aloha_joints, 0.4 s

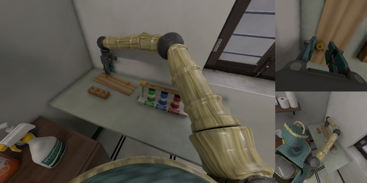R joints 105 10 64 60 -66 -79 -4, 936 29 962, 0 0 -100, -75 67 0, 39. Torso joints 611. Base. Head -13 44. Camera 131 -19 1464, 70 -17 -69, -23 -97 0
[1.830, 0.170, 1.124, 1.048, -1.144, -1.372, -0.066, 0.35, 0.611, 0.000, 0.000, 0.000, -0.234, 0.760]

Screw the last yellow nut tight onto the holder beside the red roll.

[1.812, 0.166, 1.109, 1.043, -1.146, -1.349, -0.069, 0.35, 0.611, 0.000, 0.000, 0.000, -0.234, 0.760]
